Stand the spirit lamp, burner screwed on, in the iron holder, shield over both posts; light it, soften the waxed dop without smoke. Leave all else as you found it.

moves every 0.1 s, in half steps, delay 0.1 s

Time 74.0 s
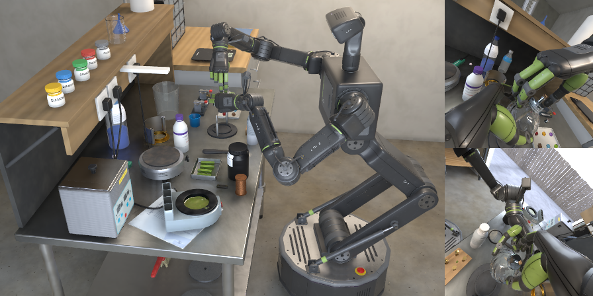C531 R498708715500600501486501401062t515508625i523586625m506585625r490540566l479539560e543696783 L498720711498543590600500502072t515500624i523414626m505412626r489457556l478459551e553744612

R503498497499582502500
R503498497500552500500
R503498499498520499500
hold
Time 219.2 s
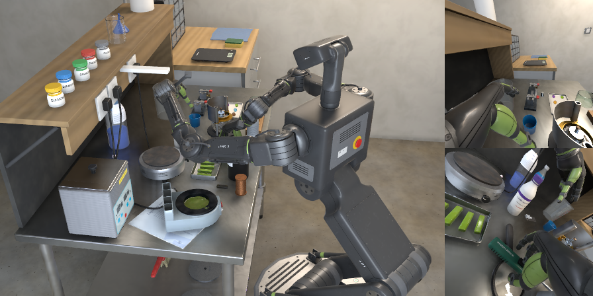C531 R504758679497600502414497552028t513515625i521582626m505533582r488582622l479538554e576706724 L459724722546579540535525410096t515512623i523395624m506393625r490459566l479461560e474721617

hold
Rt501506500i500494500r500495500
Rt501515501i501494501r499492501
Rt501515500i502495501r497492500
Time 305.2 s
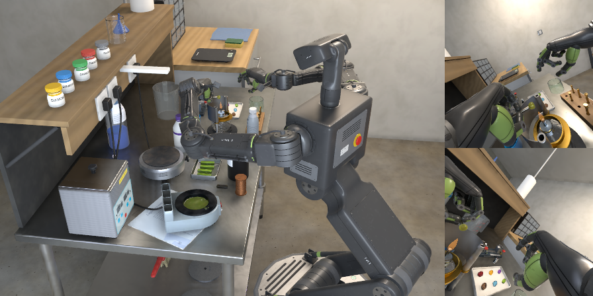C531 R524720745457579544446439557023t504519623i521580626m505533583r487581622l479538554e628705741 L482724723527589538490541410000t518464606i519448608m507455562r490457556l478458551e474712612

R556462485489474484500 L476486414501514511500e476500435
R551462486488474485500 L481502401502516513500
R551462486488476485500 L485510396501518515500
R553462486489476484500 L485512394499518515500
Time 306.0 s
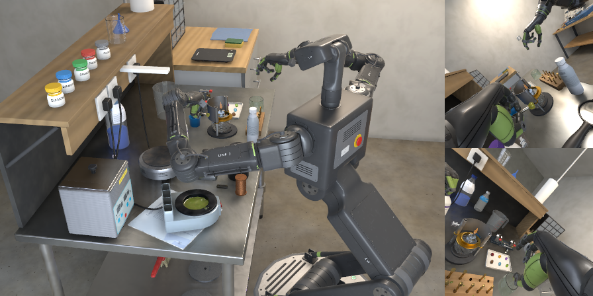C531 R543708739463591520421458544023t504519623i521580626m505533583r487581622l479538554e651698734 L474726682515593533460537416000t518464606i519448608m507455562r490457556l478458551e468716578

L482534403492524518500
L484534404489526515500
L482530403486530510500
L478528404484530509500
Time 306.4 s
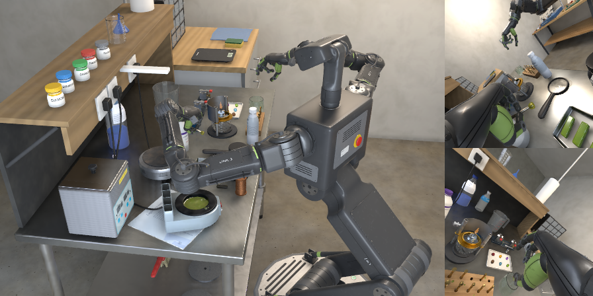C531 R543708739463591520421458544023t504519623i521580626m505533583r487581622l479538554e651698734 L470733664510596526444527422000t518464606i519448608m507455562r490457556l478458551e469716567

L475530405487530508500
L473534404487532508500
L473536406487532508500
L469538409489532509500
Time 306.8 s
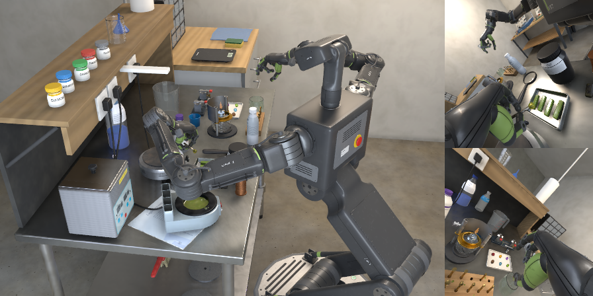C531 R543708739463591520421458545023t504519623i521580626m505533583r487581622l479538554e651698734 L464740643509599515426516434000t518464606i519448608m507455562r490457556l478458551e470716559

L469542411489532509500e506492475
L471546412489532509500
L470544414490530509500
L471548416490530509500
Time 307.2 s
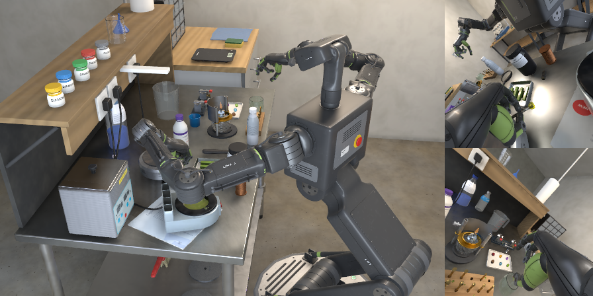C531 R542708739463591520421459545023t504519623i521580626m505533583r487581622l479538554e651698734 L457749624505600506412507452000t518464606i519448608m507455562r490457556l478458551e472715553

L474550426490528509500
L486552455492518506500
L493548483
L499530497
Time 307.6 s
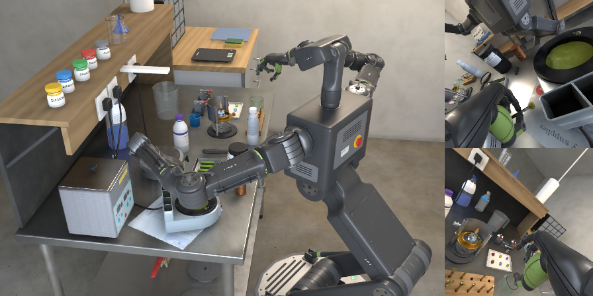C531 R542708739463591520421458544023t504519623i521580626m505533583r487581622l479538554e651698734 L452761611500600500406500467000t518464606i519448608m507455562r490457556l478458551e474717550

L502510501
hold
L503498499
hold
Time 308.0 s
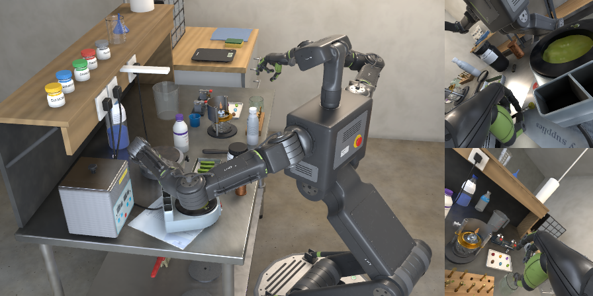C531 R542708739463591520421458544023t504519623i521580626m505533583r487581622l479538554e651698734 L452763611500600500406500467000t518464606i519448608m507455562r490457556l478458551e474717550

hold
L502498501
R502500501 L501498503
hold
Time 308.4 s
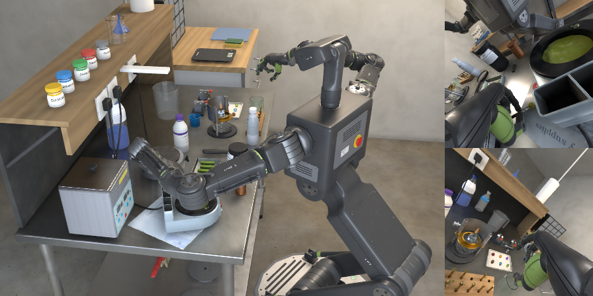C531 R542708739463591520421458544023t504519623i521580626m505533583r487581622l479538554e651698734 L452763611500600500406500467000t518464606i519448608m507455562r490457556l478458551e474717550

hold
hold
L503500499
L503504499
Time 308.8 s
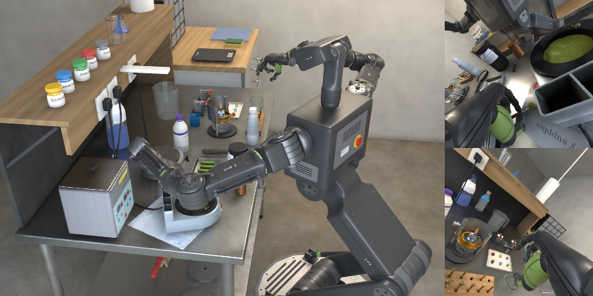C531 R542708739463591520421458544023t504519623i521580626m505533583r487581622l479538554e651698734 L452763611500600500406500467000t518464606i519448608m507455562r490457556l478458551e474717550

L502508501
L500508500
L500508500
L503510499
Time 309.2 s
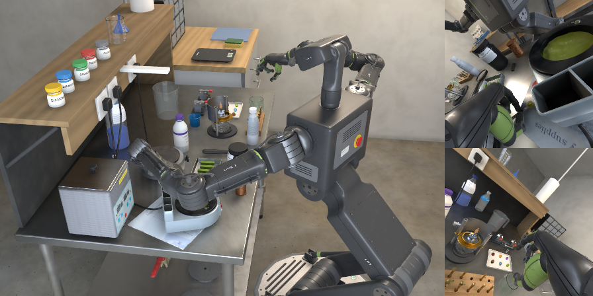C531 R543708739463591520421458545023t504519623i521580626m505533583r487581622l479538554e651698734 L452765611500600500406500467000t518464607i519448608m507455562r490457556l478458551e474718550

R503498499 L503510499
L503498499
hold
L501498498
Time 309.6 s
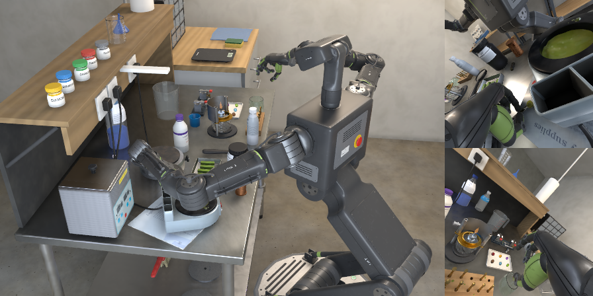C531 R543708739463591520421458545023t504519623i521580626m505533583r487581622l479538554e651698734 L453766612500600500406500467000t518465607i519449607m507455562r490457556l478458551e474718550

hold
hold
hold
hold
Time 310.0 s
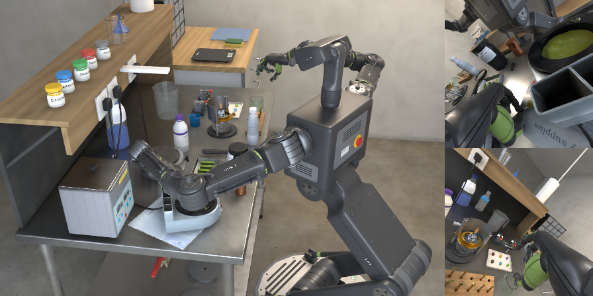C531 R543708739463591520421458545023t504519623i521580626m505533583r487581622l479538554e651698734 L453766611500600500406500467000t518465607i519449607m507455562r490457556l478458551e474718550

Lt500498499i501502498
Lt500501500i500499500
Lt500503500i500498500
Lt500505501i499496500
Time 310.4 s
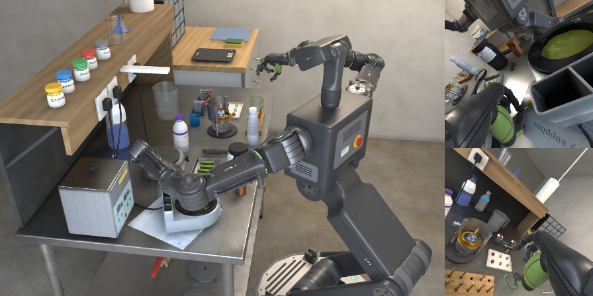C531 R543708739463591520421458544023t504519623i521580626m505533583r487581622l479538554e651698734 L453766611500600500406500467000t518466607i519447607m507455562r490457556l478458551e474718550

Lt500507500i498490500m500501503r500501502l500501501
Lt500502500m500502507r500503504l501503503
Lm500502507r500502506l501502505
Lm500500507r500500504
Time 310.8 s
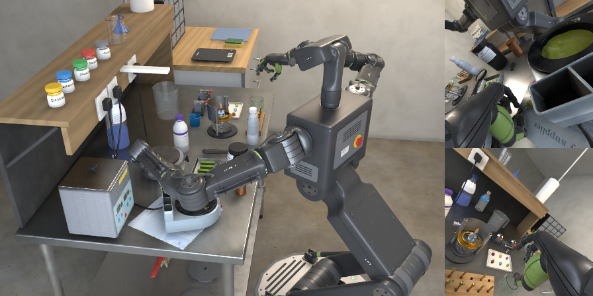C531 R543708739463591520421458544023t504519623i521580626m505533583r487581622l479538554e651698734 L453766611500600500406500467008t518470607i518438607m507457567r490459559l479461554e474718550

Lm500500505r500500503l500501503
Lm500500502r500500502l500500502
Lm500500502r500500502l500500502
Lr500500502
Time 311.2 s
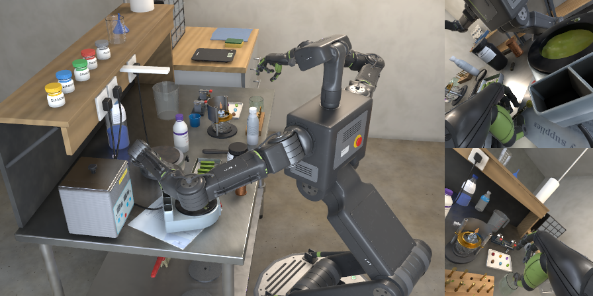C531 R543708739463591520421458544023t504519623i521580626m505533583r487581622l479538554e651698734 L453766611500600500406500467008t518470607i518437607m507457573r490459564l479461558e474718550

Lt500501499i500498500r500500502l500500502
L500480500t499511500i499487500
L501452498t497513501i498485500
L503438503503492499500t499511502
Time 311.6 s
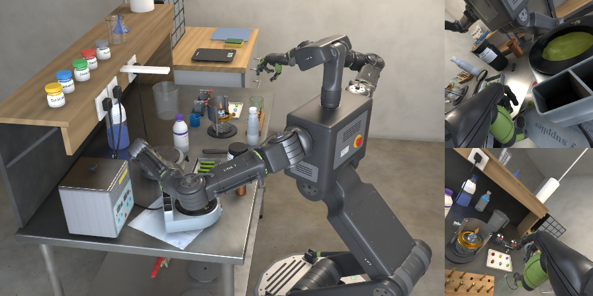C531 R543708739464591520421459544023t504519623i521580626m505533583r487581622l479538554e651698734 L452761611500600500406500467022t516479607i517426608m507457574r490459566l478461560e474717550

L505440510505484497500t499505500i499496500
L504448518508474496500
L505454523510468495500t500501499
L508456526511464493500
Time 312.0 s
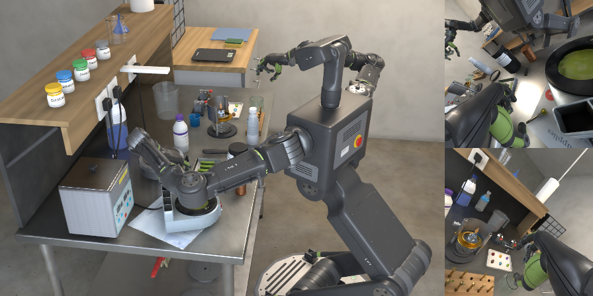C531 R543708739463591520421458544023t504519623i521580626m505533583r487581622l479538554e651698734 L453751614502600504411504454029t516484607i516422608m507457574r490459566l478461560e474715548

L507458528511464493500
L507458528511464493500
L508458526512464496500
L508456526512464496500
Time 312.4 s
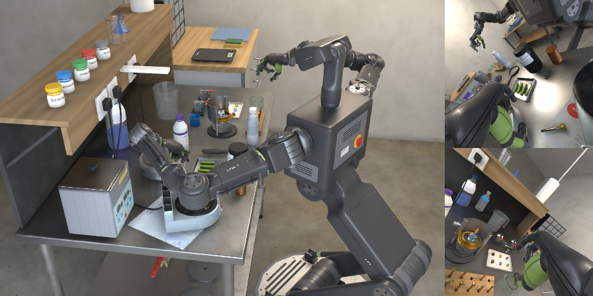C531 R543708739464591520421458545023t504519623i521580626m505533583r487581622l479538554e651698734 L454743621504599513427512433030t516484607i516422608m507457574r490459566l478461560e476713544

L508456526513464494500
L508458526511464493500
L508460526511464493500
L507458528512464496500
